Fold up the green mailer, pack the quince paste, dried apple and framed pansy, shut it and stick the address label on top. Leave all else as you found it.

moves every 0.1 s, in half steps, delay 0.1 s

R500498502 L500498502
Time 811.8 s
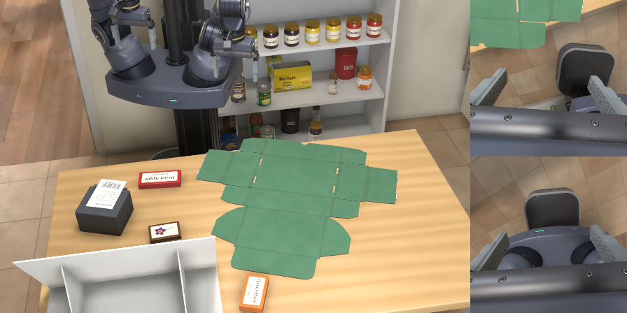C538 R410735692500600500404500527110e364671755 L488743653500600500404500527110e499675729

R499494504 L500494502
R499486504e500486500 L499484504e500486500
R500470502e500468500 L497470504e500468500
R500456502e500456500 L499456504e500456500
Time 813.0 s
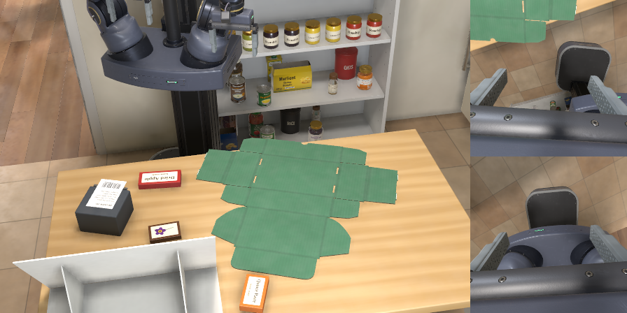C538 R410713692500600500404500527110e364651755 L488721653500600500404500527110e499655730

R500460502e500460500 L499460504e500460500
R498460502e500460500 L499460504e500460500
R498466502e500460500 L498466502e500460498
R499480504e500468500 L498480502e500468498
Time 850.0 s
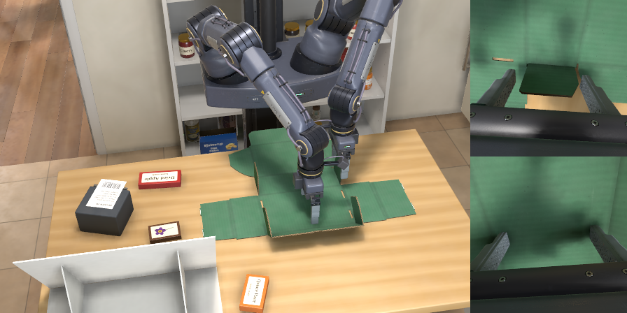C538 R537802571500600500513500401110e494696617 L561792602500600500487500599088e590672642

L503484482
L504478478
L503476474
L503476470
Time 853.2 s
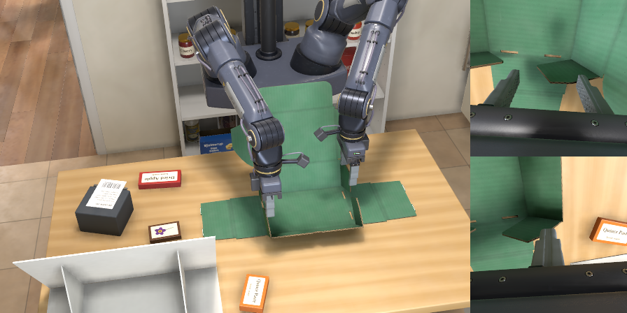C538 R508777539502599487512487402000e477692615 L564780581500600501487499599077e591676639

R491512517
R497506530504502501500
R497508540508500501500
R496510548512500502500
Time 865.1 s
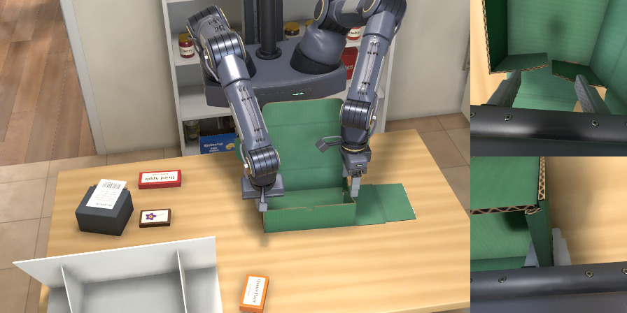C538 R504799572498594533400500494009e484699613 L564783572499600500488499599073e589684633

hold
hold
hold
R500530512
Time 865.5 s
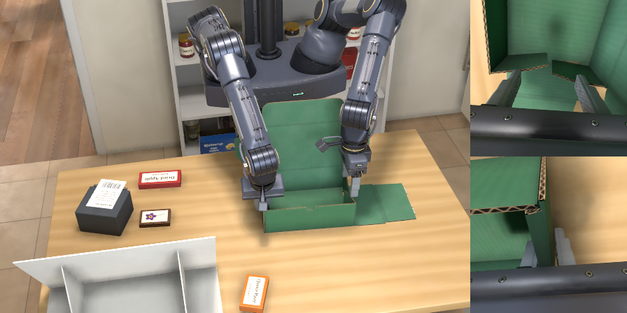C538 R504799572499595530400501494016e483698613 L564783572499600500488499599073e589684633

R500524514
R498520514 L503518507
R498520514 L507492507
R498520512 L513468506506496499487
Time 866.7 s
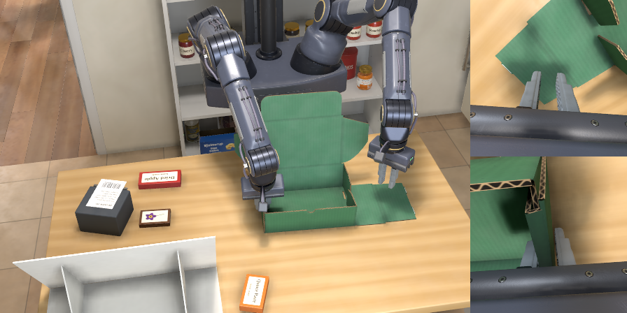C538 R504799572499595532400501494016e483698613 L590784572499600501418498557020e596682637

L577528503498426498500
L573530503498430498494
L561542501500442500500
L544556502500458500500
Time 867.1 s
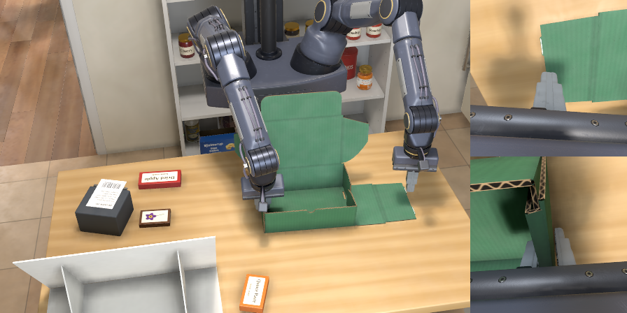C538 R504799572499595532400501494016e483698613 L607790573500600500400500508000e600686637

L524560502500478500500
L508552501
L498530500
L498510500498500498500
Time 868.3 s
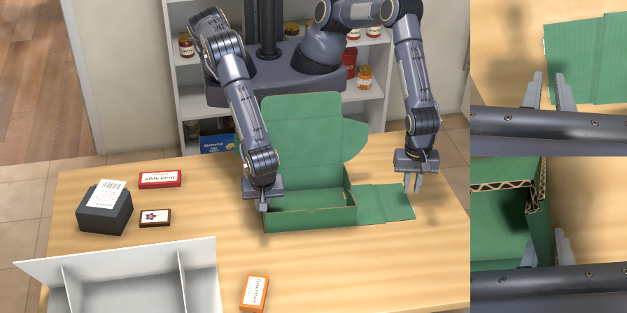C538 R504799572499595532400501494016e483698613 L604790573499600500401499517023e600687636

L427470499502568500500
L427470499502570502513
L429470500502568502500e489490502
L427470499502568500513e488492500
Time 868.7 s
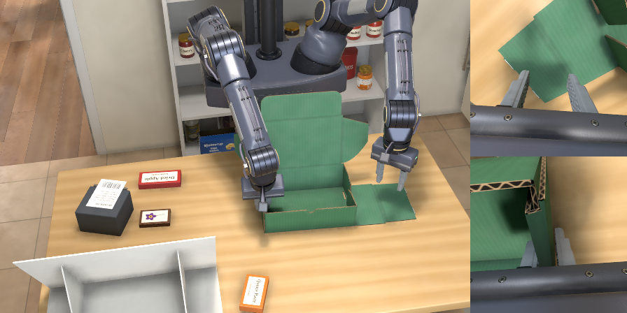C538 R504799572499595532400501494016e483698613 L589783572499600502422498563050e596682637

L427470497500568500500e482492497
L427472497500570502513
L429474500502570502500
L433482498502566500503
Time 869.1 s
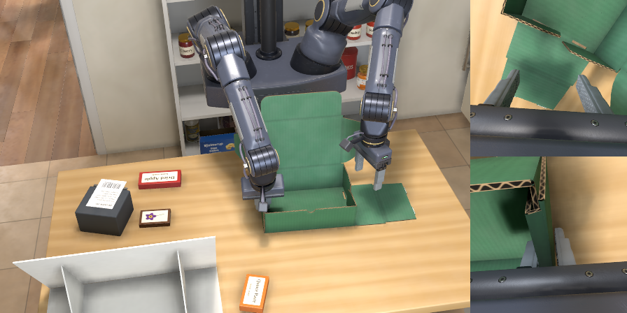C538 R504799572499595532400501494016e483698613 L574777572499600502464497593077e593681637

L449510499502548500500
L469542501500526500493
L486554500500510502500
R498520512 L496546499
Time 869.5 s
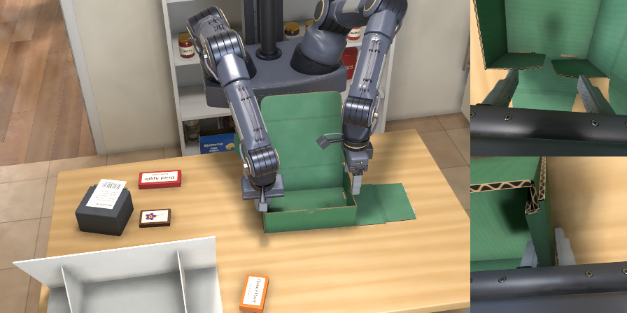C538 R504799572499595532400501494016e483698613 L564781572500600503494497600080e589683634

R500512512 L502536500
R502504511514498502503
R502496511
R505492509
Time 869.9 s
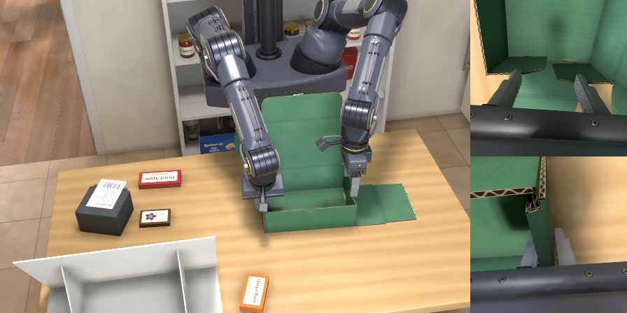C538 R504798572498594534400500494016e483699613 L564782571499600501494499600071e589685633

R505492507
hold
hold
hold
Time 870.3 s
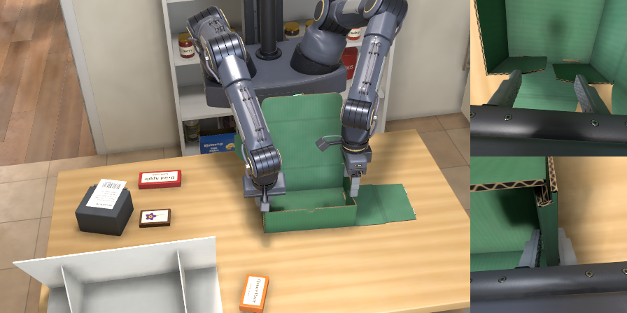C538 R505797573498593537400500493020e484700613 L564782571499600501494499600071e589684633

R498500500
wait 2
L503530505506500499495
L503530505506500499489
L504530503
hold
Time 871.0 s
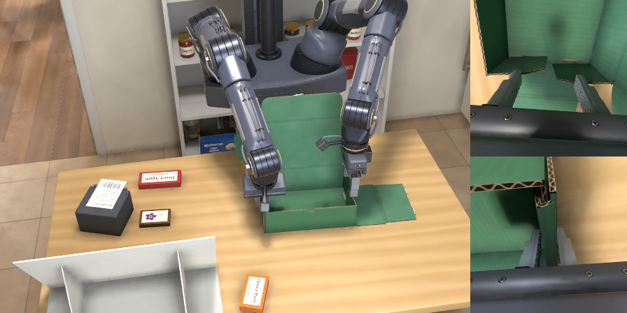C538 R505797573498593537400500493020e484700613 L564782571499600501494499600071e589684633

hold
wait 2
R500500502500500500481
R498500500
R496498499
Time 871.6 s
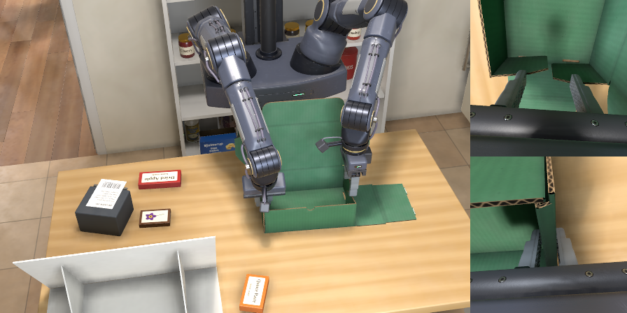C538 R505797573498593537400500493020e484700613 L564783571499600502494498600059e589685633

R494496499
R498494502
R498492502
R498490502
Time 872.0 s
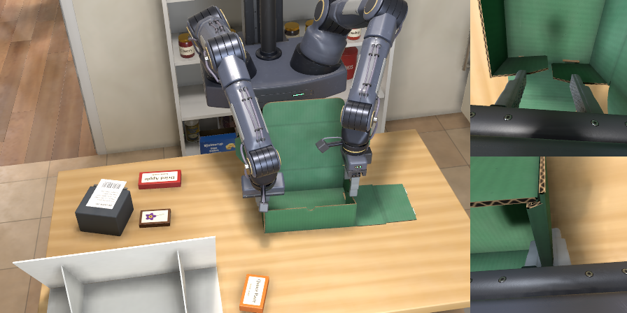C538 R504797573497593537400500493009e484699613 L564783571499600502494498600059e589685633

L501522504504498499500
hold
R498502500
R498506500
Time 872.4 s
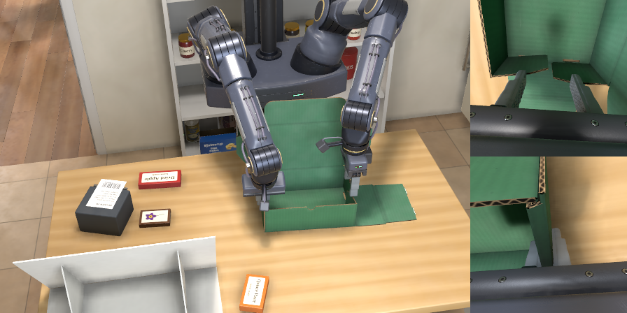C538 R504796573496593537400499493009e484699613 L564783571499600502494498600059e589685633

R498506502
hold
hold
R500506500
R500512500500500500506
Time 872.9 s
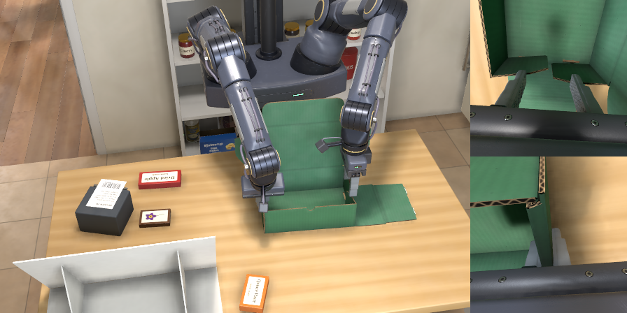C538 R504797573498593537400500493009e484699613 L564783571499600502494498600059e589685633

R500520500
R500528500
R500536500
R500542500
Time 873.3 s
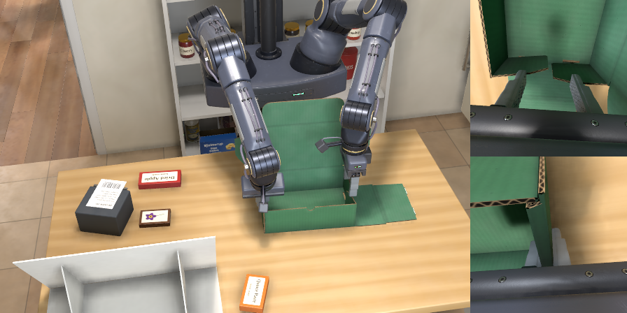C538 R504797573498593537400500494009e484700613 L564783571499600502494498600059e589685633

R500542502
R499540506
hold
R498536510512500500510
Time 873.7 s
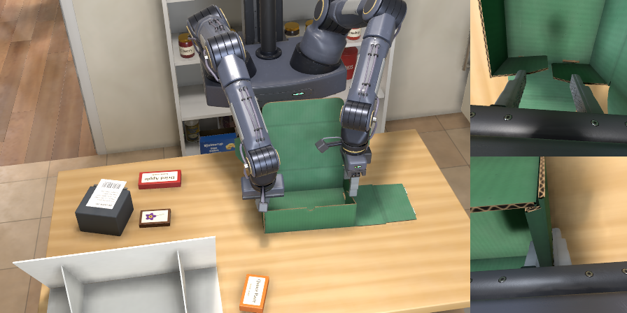C538 R504799572498595532400500494009e484699613 L564783571499600502494498600059e589686632

R498534510512500500507
hold
R498524512518500503500
R498518512
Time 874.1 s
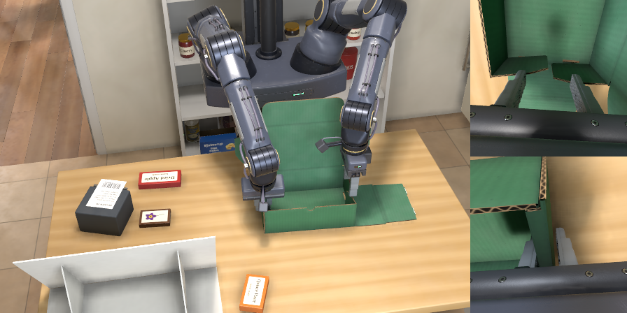C538 R504800571499595530400501494019e483698613 L564783571499600502494498600059e589686633

hold
hold
hold
hold
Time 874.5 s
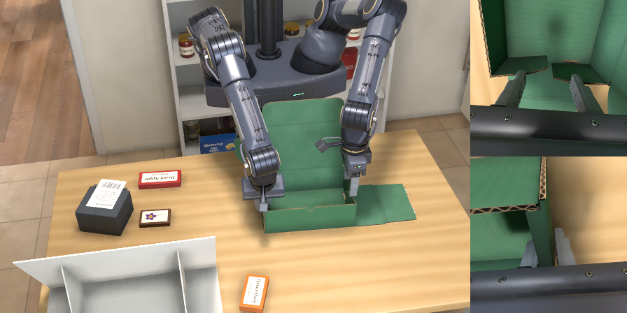C538 R504799572498595531400500494016e484699613 L564783571499600502494498600059e589685633

hold
R498520510 L508492503
L516466503504492499490
R498520512 L537464498502466498500
L561484499500440498478
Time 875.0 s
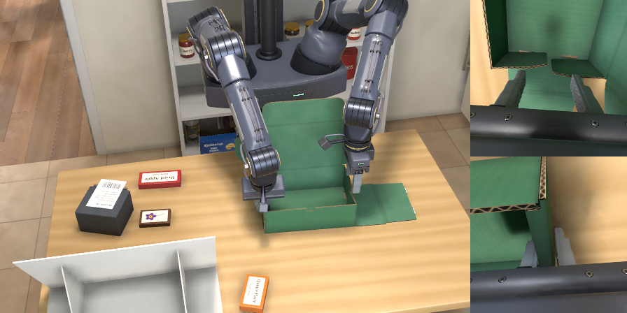C538 R504799571498595531400500494016e484699613 L566779571500600503489497599060e589684634

L577510499498426500500
L579522502498424500483
L577526503500426498500
L579526504498424498489
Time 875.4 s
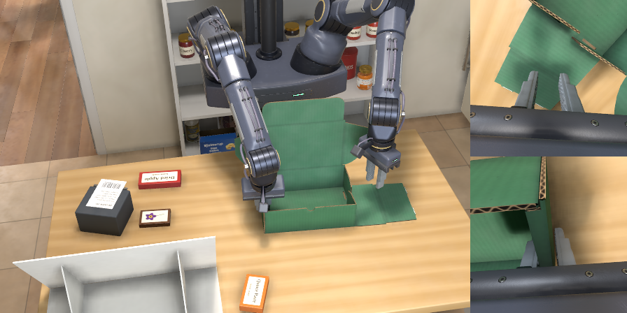C538 R504799571498595532400500494016e484699613 L582781571499600502440498580028e594682636

L579526504498424498500
L581526504498424498491
L577526503498424498500
L575532503498426500495
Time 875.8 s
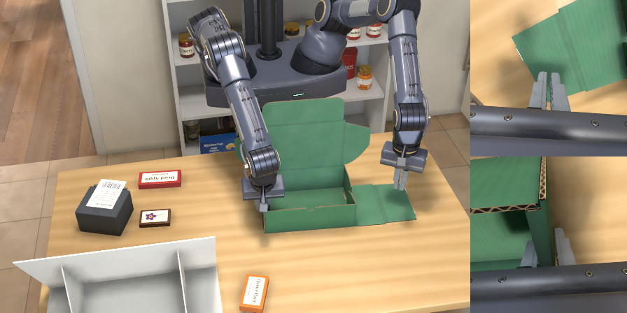C538 R504799571498595532400500494016e483699613 L599787572500600501406499534005e598685636

L559542502498442500500
L544556502500456498500
L522556500500478498500
L508552501500492500500
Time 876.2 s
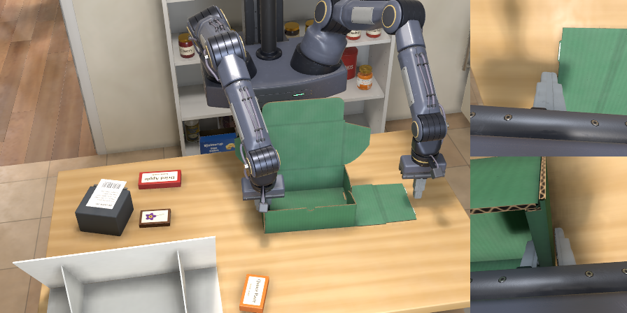C538 R504799571498595532400500494016e483699613 L611797572500600500400500495000e602691635

L500532502
hold
hold
hold
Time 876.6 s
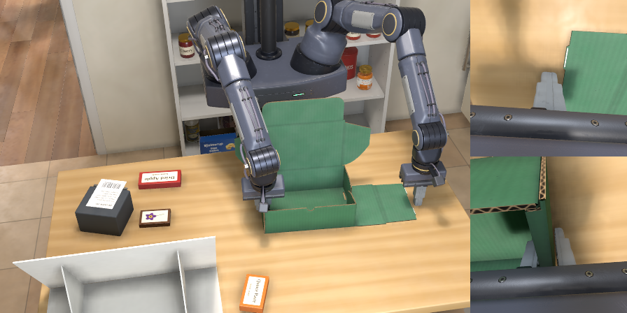C538 R504799571498595532400500494016e484699613 L612802572500600500400500493000e602696633

L486500498
L474500497
L476492498500502502500
L486482500499500506500
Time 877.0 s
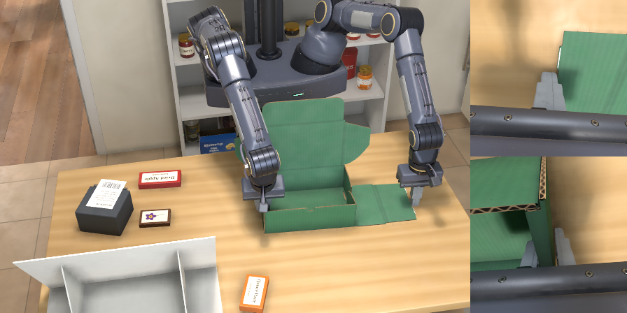C538 R504799571498595532400500494016e483699613 L609802572500600500400500493000e601695633

L490472500499500516500
L488466500497500526500
L486462500498500532500
L480462497502502535500
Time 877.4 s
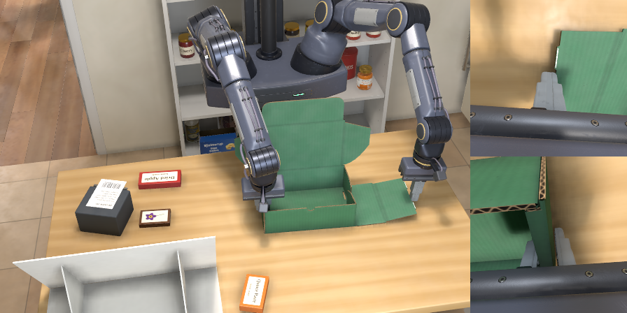C538 R504799571498595532400500494016e483699613 L608796572487599499401487493000e605694636

L476466498504504535500
L470470497506504538500
L462476497506504536500
L456490496507504530500
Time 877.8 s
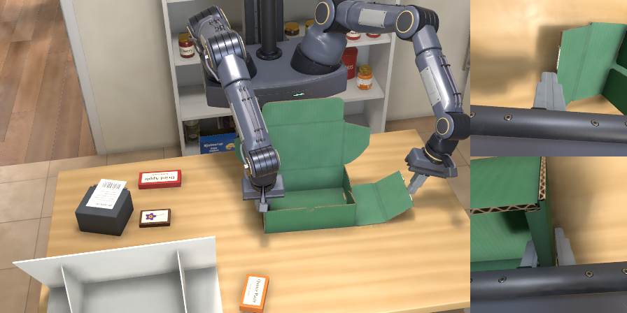C538 R504799571499595532400500495016e483699613 L604789571462593503407463494000e612698638

L454508498509506518500
L452516498511506508500
L448500497512506502500
L446478496512506500500
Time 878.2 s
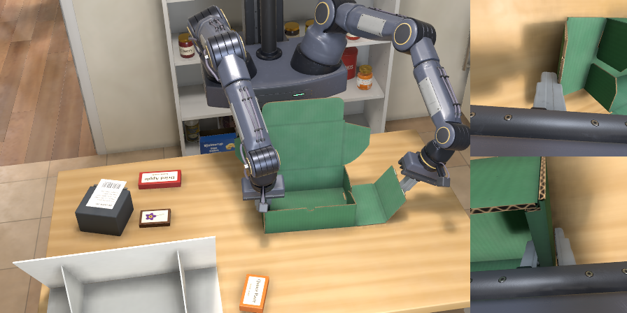C538 R504799571499595532400500495016e483699613 L595791571453587511412453494000e611706635

L443464498509506494500
L440456497507504485515
L446456496505502472500
L448460497504500466540
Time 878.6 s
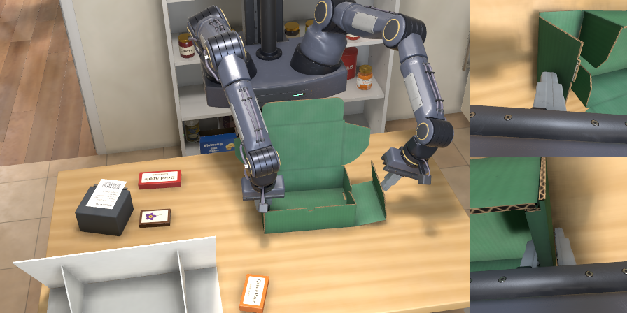C538 R504799571499595532400500495016e483699613 L585783570460590518408461494000e603701632

L448466497502500464500
L450476497502500468540
L446486496501500474536
L448496497502500480527
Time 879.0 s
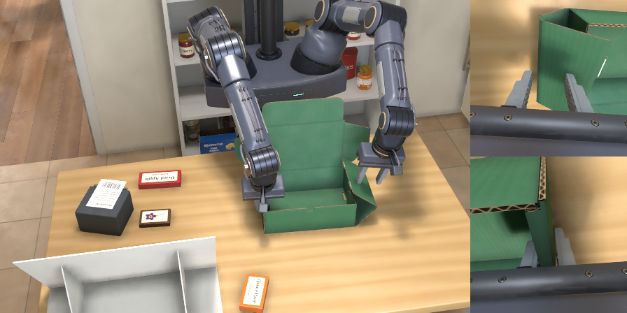C538 R504799571499595532400500495016e483699613 L574777569484597520401485493051e589691630

L464500498
L488504500500500500500
L492514501499500516500
L484524499497500526500
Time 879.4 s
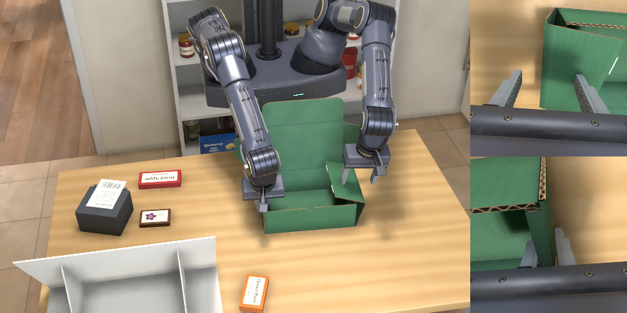C538 R504799571498595532400500494016e484699613 L568777569488597520401489493070e582690629

L480520500
L478512500500500500493
L476510500502502488500
L482512501501500482485
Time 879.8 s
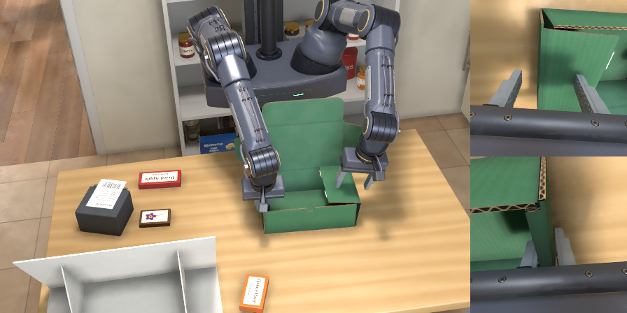C538 R504799571498595532400500494016e483699613 L563781569480596519402481494070e585692629

L484514499501500474500
L486514500501500472500
L492510501502500480500
hold
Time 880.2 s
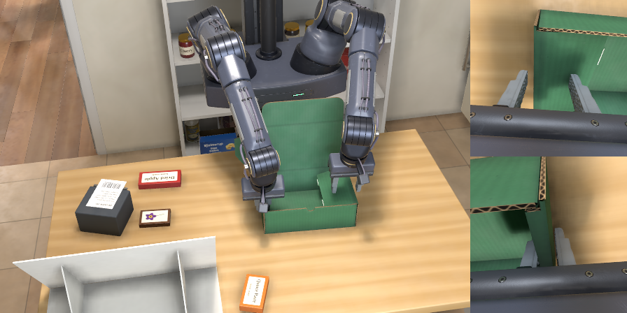C538 R504799571498595532400500494016e484699613 L560784569497598520400498494055e575693627

hold
hold
hold
hold
L500518510506500501496
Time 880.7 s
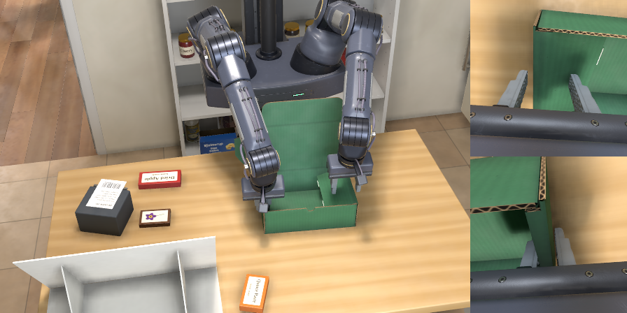C538 R504799571498595532400500494016e484699613 L560784569499598520400500493055e574693627

L501534518512502500493
L501544527518502501500
L501542527518500501500
L503542527518500499497
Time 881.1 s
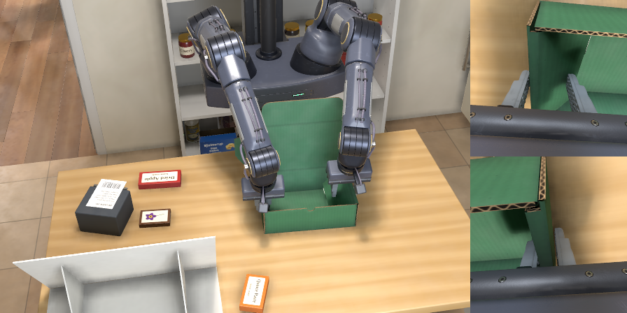C538 R504799571498595532400500494016e484699613 L560790572498596529400499494048e573699625

L504536525514500499500
L505524517508500499500
L507514507504500501460
L510504502502500500460
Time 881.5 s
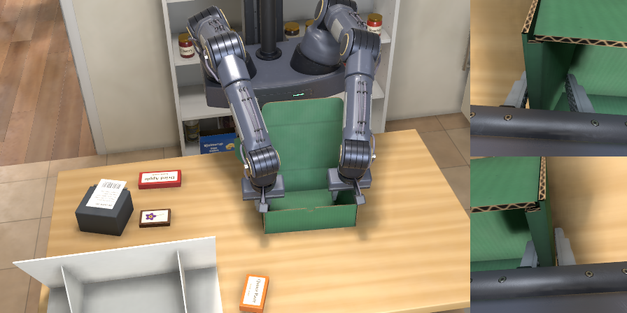C538 R504799571498595532400500494016e484699613 L561797576498593537400500494039e573706623

L514498500500500500468
L516496501
L506498501
L506494501
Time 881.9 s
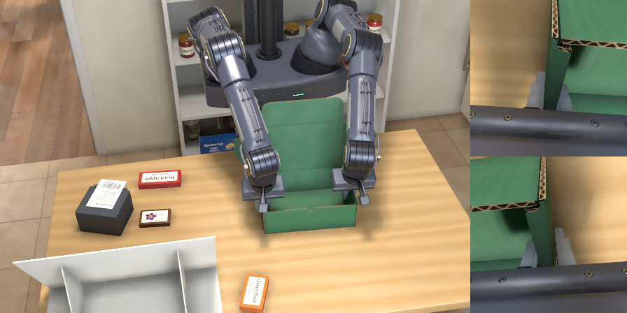C538 R504799571499595532400500494016e483699613 L563797576497593538400499494009e574706623

L506492501
L506492501
hold
L506500501
L506504501
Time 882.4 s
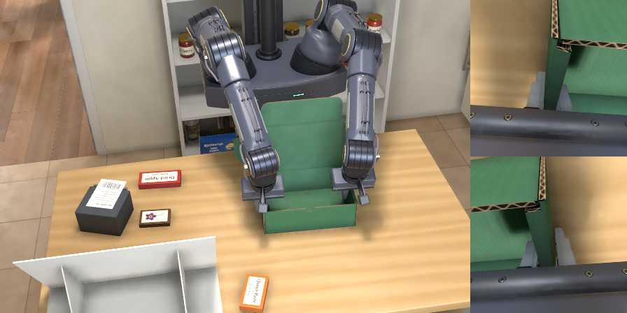C538 R504799571499595532400500494016e483699613 L563796576498593538400500494009e574706623

L506504501
hold
hold
L504508501
L504516501500500500506
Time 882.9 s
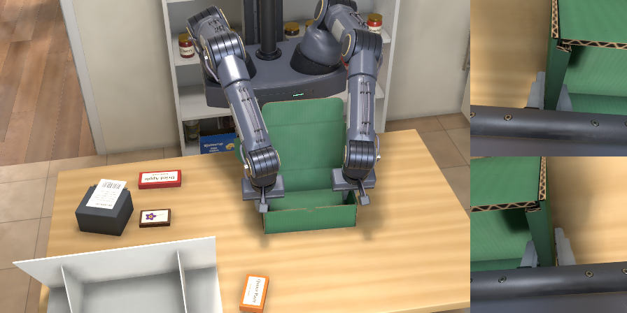C538 R504799571498595532400500494016e484699613 L563797576497593538400500494009e574706623

L504522501
L504530501
L504538501
L505538505
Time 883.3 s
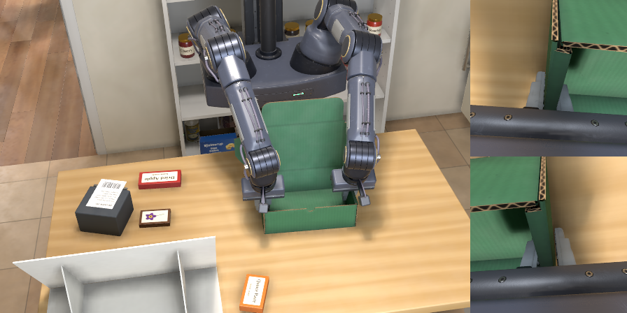C538 R504799571498595532400500494016e484700613 L564798576498593536400500493010e574707623

L505538507
L505536509
L504536511
L504534511512500500510
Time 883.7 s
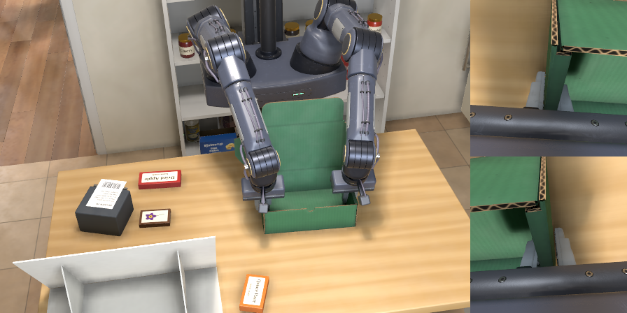C538 R504799571498595533400500494016e484700613 L564799575498595532400500494010e575706623

L504534511512500500507
hold
hold
hold
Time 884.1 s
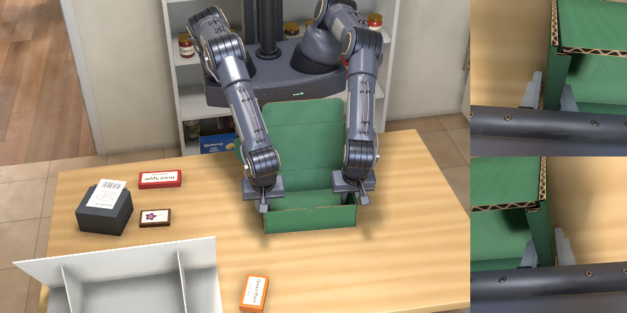C538 R504799571498595533400500494016e484700613 L564799575498595531400500494016e575706623

hold
hold
L501524514
R500518512512500502507 L501520516
R499494506 L500518514
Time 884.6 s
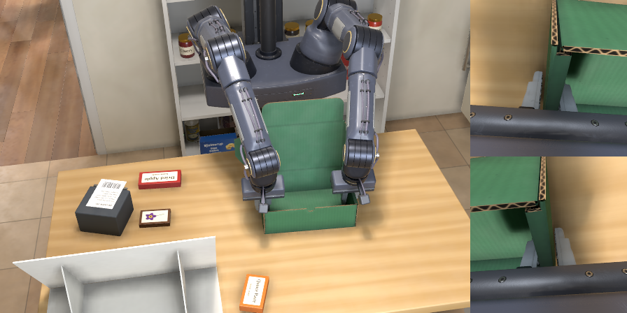C538 R504799571498595533400500494016e484700613 L564800574498596530400500494016e575705624

R500462500512500500512
R502424490
R501396482504498501503
R500392480500488498500
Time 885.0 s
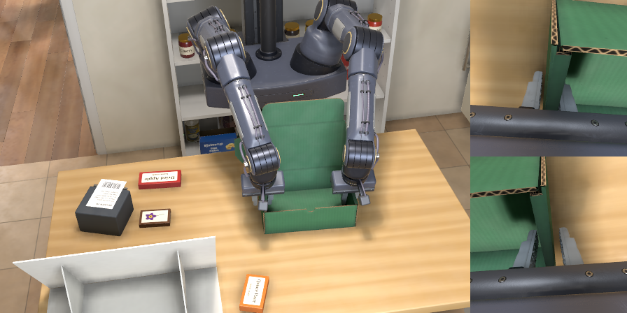C538 R504791570498593536400500494028e483698613 L564799574498595531400500494016e575705624

R496400477497474495504 L501522516
R490408474494456491500
R488414474490440488504
R488418488488434488500
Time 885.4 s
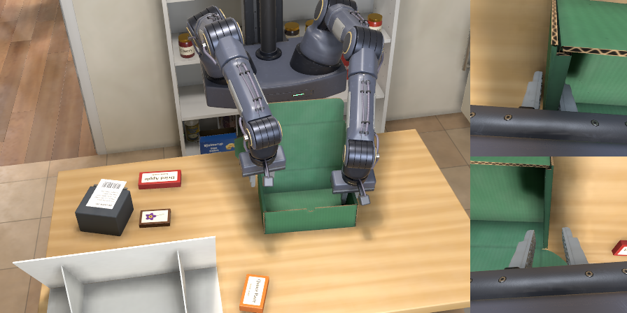C538 R503769565495594533403504475036e483690616 L564799575498595531400500494016e575705624

R487418504488432488505
R486420522488432488500
R486424532488434486504
R486426542488432486500
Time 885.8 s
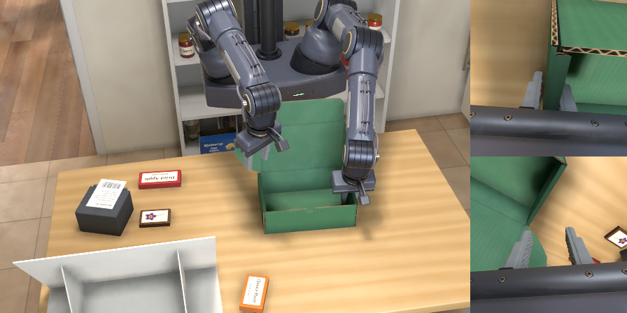C538 R500751565491597520428508431045e478675624 L564799575498595531400500494016e575705624

R487434549488432488504
R492450557488432488500
R494468566488432486500
R496484568490440488500
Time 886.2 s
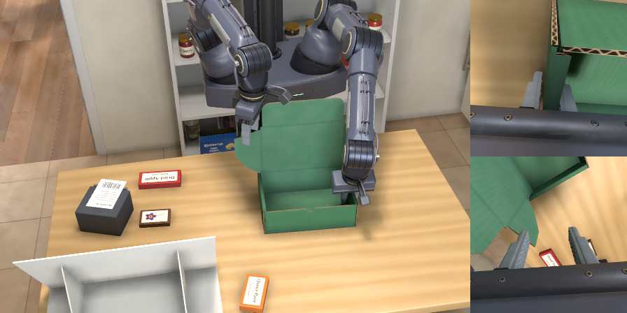C538 R498737575494600507471505404053e467658638 L564799575498595531400500494016e575705623

R498494559494454491500
R500500535497474495500
R500500514498490498503
hold
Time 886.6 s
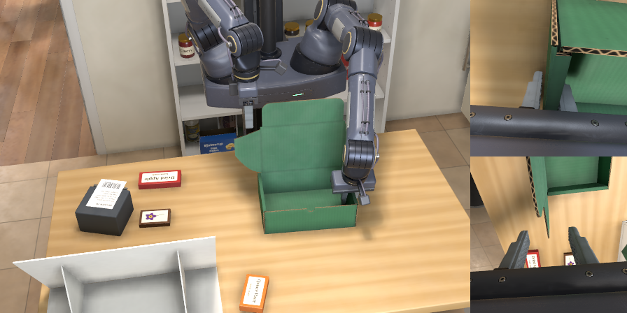C538 R497735587500600500506500400053e458650649 L564799575498595531400500494016e575705623

hold
hold
hold
hold
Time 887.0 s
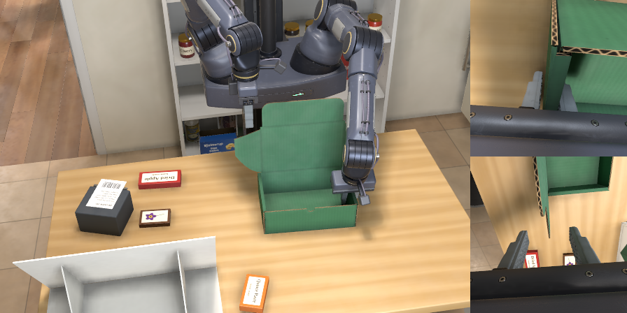C538 R497735587500600500507500400056e457650649 L564799575498595531400500494016e575705623

hold
R528502501
R557504502
R571506502
R567506502498500500500
